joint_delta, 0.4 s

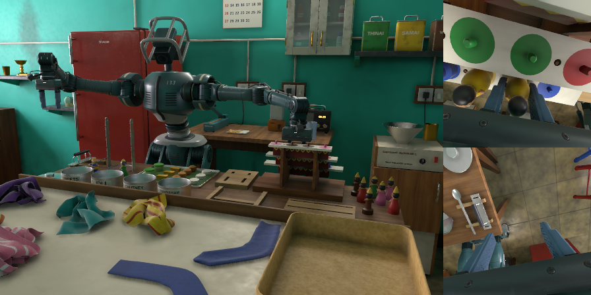R joints 102 66 -78 92 -84 113 -152, 444 -394 271, 0 0 -100, 0 -100 0, 75. L joints 96 76 -103 38 97 -87 -38, 364 726 105, 0 -1 -100, 1 -100 1, 35. Torso joints 328. Base. Camera 1822 944 475, -92 -33 -22, -34 94 1

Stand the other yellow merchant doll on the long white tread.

L500500500500500500500515 B500500500
